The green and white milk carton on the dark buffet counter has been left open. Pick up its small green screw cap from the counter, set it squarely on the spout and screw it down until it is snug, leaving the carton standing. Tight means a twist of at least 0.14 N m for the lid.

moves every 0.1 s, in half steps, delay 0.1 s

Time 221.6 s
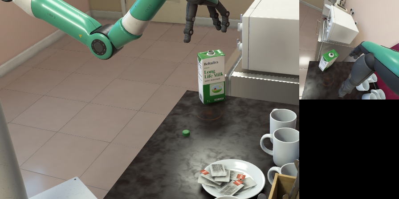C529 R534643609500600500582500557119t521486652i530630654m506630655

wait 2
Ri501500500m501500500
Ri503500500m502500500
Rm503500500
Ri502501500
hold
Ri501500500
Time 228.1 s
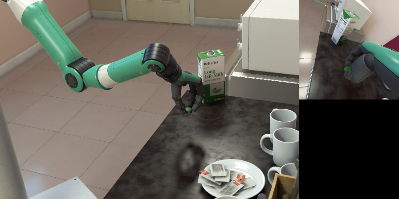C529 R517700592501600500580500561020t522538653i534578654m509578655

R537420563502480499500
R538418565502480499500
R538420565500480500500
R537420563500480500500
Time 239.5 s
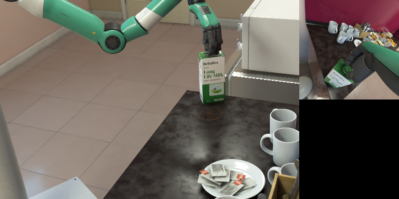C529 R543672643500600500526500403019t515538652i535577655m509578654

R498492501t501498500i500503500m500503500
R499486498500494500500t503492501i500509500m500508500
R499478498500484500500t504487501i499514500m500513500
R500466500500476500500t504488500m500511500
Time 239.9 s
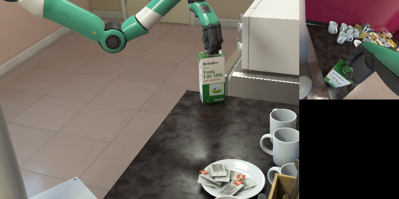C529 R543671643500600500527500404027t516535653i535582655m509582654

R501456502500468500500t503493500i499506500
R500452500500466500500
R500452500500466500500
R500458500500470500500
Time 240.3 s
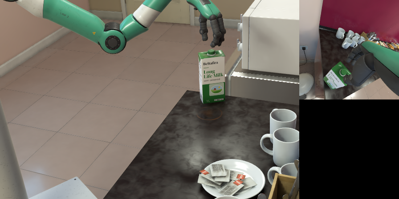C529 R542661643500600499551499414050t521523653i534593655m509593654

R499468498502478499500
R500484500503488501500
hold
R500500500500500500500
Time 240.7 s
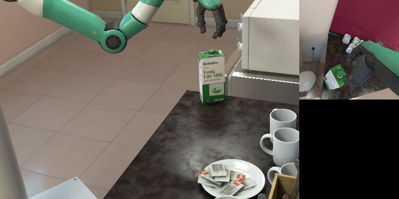C529 R543655642500600500563500422050t521523653i534593655m509593654

hold
hold
hold
hold
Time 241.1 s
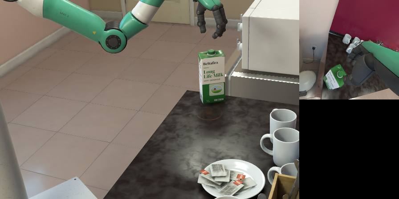C529 R543655642500600500563500422050t521523653i534593655m509593654

hold
hold
hold
hold
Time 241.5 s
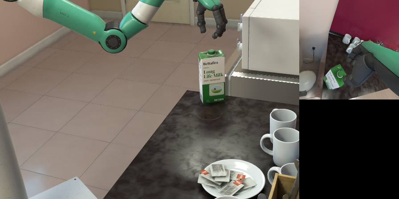C529 R543655642500600500563500422050t521523653i534593655m509593654

done
